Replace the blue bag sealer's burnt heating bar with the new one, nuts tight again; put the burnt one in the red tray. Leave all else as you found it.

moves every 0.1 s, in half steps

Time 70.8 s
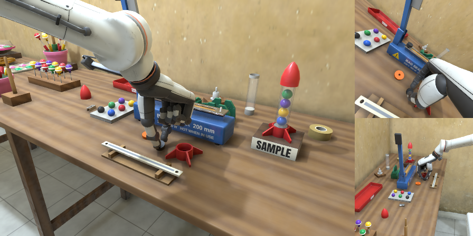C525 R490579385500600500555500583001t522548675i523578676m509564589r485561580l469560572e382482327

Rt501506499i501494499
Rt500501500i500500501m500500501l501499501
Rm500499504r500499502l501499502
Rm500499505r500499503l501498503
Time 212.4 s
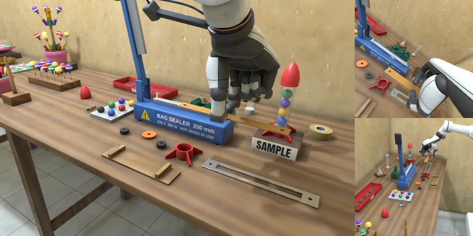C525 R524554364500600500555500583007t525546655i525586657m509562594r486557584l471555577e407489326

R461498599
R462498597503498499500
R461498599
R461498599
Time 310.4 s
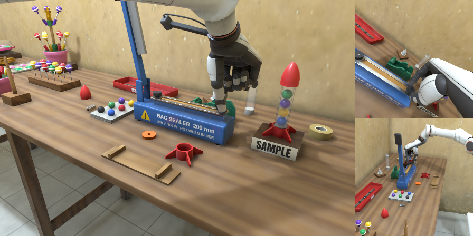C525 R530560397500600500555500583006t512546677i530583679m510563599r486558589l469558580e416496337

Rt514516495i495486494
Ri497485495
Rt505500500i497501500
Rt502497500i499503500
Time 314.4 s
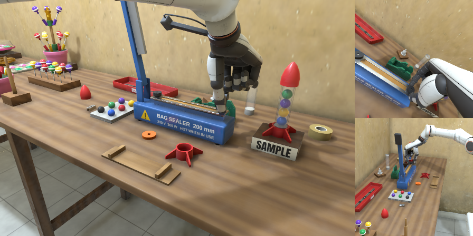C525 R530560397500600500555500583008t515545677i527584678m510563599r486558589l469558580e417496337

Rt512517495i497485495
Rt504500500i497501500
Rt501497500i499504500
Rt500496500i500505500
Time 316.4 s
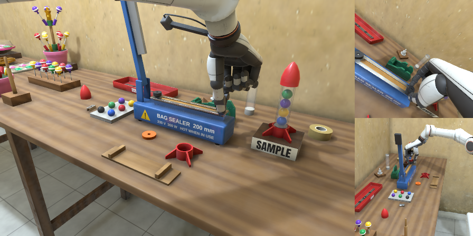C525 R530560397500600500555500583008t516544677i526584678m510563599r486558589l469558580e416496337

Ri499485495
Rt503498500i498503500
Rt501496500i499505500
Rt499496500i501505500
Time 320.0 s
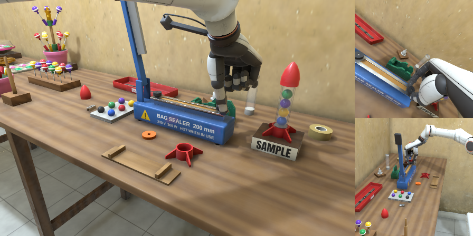C525 R530560397500600500555500583004t510547677i533581678m510563599r486558589l469558580e416496337

Rt515514496i493487495
Rt514515495i494486494
Rt512517495
Rt504500499i497501499
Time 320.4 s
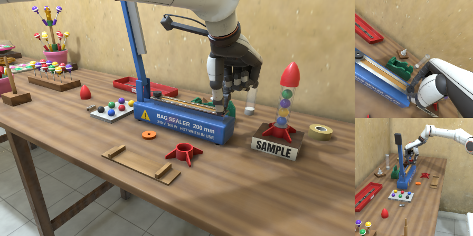C525 R530560397500600500555500583009t519543677i523584678m510563599r486558589l469558580e417496337

Rt502498500i499503500
Rt501496499i500505500
Rt499497500i503504500
Rt492500500i509501500
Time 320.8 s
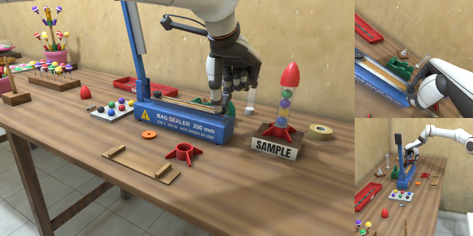C525 R530560397500600500555500583015t521540677i523589678m510563599r486558589l469558580e416496337

Rt485505500i514496500
Rt483509500i515492500
Rt490509500i509491500
Rt501511499i501489498
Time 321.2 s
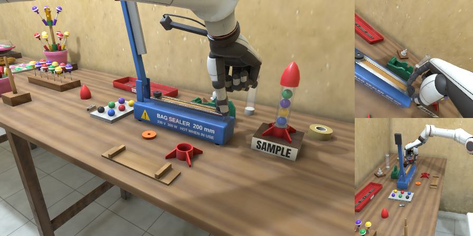C525 R530560397500600500555500583005t503547677i540583678m510563599r486558589l469558580e416496337

Rt510514498i494486496
Rt512515498i492484495
Rt513509500i493489497
Rt514509499i494490496
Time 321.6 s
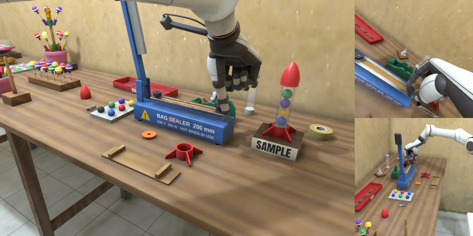C525 R530560397500600500555499583000t505551677i537578678m510563599r486558589l469558580e416496337

Rt515509498i494490495
Rt515511497i494489495
Rt515512496i493488494
Rt515513496i493487495
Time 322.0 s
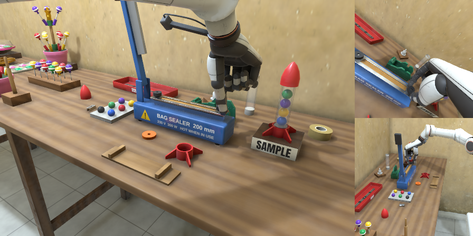C525 R530560397500600500555500583005t511547677i532582679m510563599r486558589l469558580e416496337

Rt515514495i494486494
Ri496485495
Rt511517495i498485495
Rt503499500i497502500
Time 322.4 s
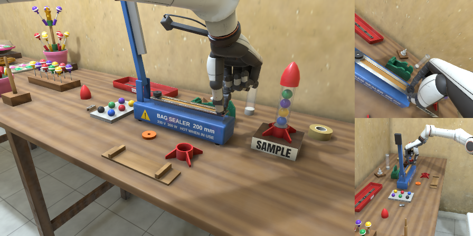C525 R530560397501600500555500583009t520543677i523585678m510563599r486558589l469558580e417496337

Rt501496500i499505500
Rt499496500i501505500
Rt494498500i506502500
Rt487503500i512498500
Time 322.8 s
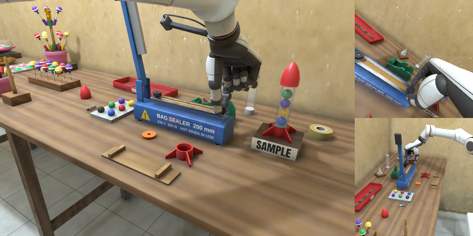C525 R530560397500600500555500583016t519539677i524589678m510563599r486558589l469558580e416496337

Rt484507500i516493500
Rt487510499i512491499
Rt496510499i504490498
Rt506513499i496488497
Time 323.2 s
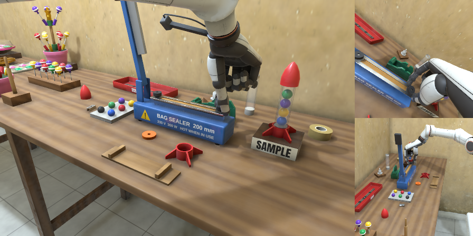C525 R530560397500600500555500583002t503549677i540580678m510563599r486558589l469558580e416496337

Rt512515499i493485496
Rt514509500i494489497
Rt514509499i494489496
Rt514508498i493489495
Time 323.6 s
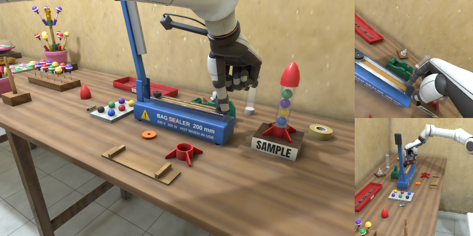C525 R530560397500600500555499583000t506551677i537579679m510563599r486558589l469558580e416496337

Rt514509497i493489495
Rt515511497i493488495
Rt515512496i494487494
Rt515514495i494487494
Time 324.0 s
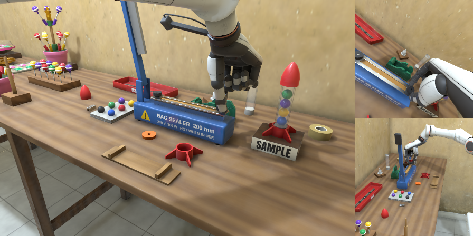C525 R530560397500600500555499583006t512546677i530583679m510563599r486558589l469558580e416496337

Rt514516495i495486494
Ri497485495
Rt503500500i497501500
Rt501497499i499504500
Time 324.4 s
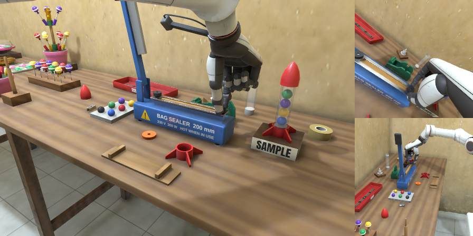C525 R530560397500600500555500583010t521543677i523585678m510563599r486558589l469558580e416496337

Rt501496500i500505500
Rt497498500i504503500
Rt490501500i510500500
Rt484506500i515495500
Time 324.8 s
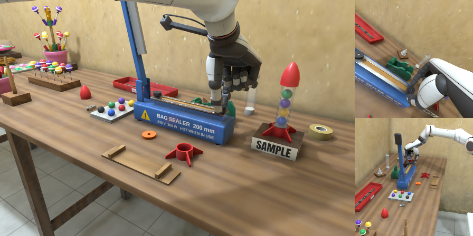C525 R530560397500600500555500583015t517540677i527589678m510563599r486558589l469558580e416496337

Rt484509500i514492500
Rt492509500i507491500
Rt503512499i499488498
Rt511514498i493485496
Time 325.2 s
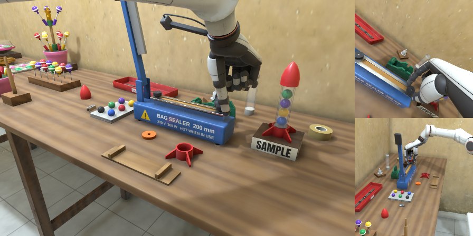C525 R530560397500600500555500583000t504550677i540580678m510563599r486558589l469558580e416496337

Rt512514498i492484495
Rt513509499i493489496
Rt514509499
Rt516509498i494489495
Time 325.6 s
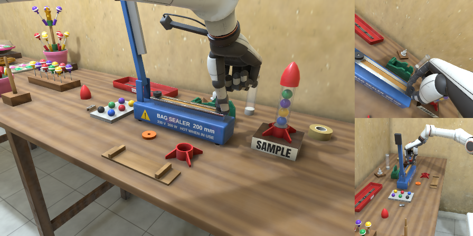C525 R530560397500600500555499583000t506550677i536580679m510563599r486558589l469558580e416496337

Rt515510497i493489494
Rt515512496i493488494
Rt514513495i493487494
Rt513515495i495486494
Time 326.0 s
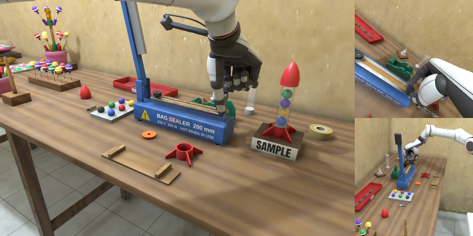C525 R530560397500600500555500583007t515545677i529584679m510563599r486558589l469558580e416496337

Rt512516495i496485495
hold
Rt502498500i498503500
Rt501496500i500505500
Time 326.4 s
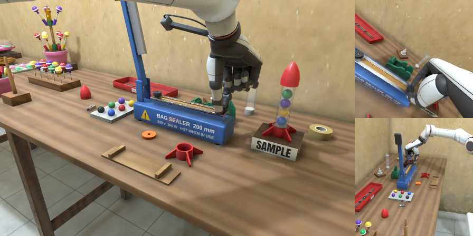C525 R530560397500600500555500583010t522543677i522585678m510563599r486558589l469558580e416496337

Rt498496500i502505500
Rt492499500i507502500
Rt485504500i513497500
Rt483508500i515492500
